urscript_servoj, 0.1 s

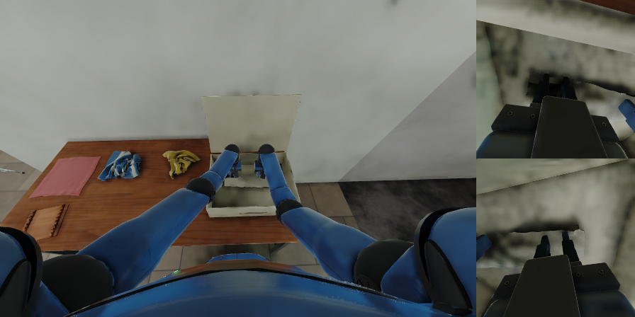R joints -6 26 63 0 -89 7, 589 -162 47, 0 0 -100, -1 -100 0, 27. L joints -22 43 30 0 -73 21, 609 6 32, 0 0 -100, -1 -100 0, 26. Torso joints 756. Base. Camera 104 -3 874, 60 -3 -80, -4 -100 0
servoj([-0.1051, 0.4606, 1.0976, -0.0016, -1.5579, 0.1154]) # right
rq_move(182) # right
servoj([-0.3781, 0.7550, 0.5255, 0.0000, -1.2826, 0.3730]) # left
rq_move(184) # left
set_torso([0.756])
set_base([0.000, 0.000, 0.0000])

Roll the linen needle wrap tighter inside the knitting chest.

servoj([-0.1055, 0.4587, 1.0964, -0.0016, -1.5549, 0.1155]) # right
servoj([-0.3785, 0.7559, 0.5171, 0.0001, -1.2753, 0.3730]) # left
set_base([0.000, 0.000, 0.0001])
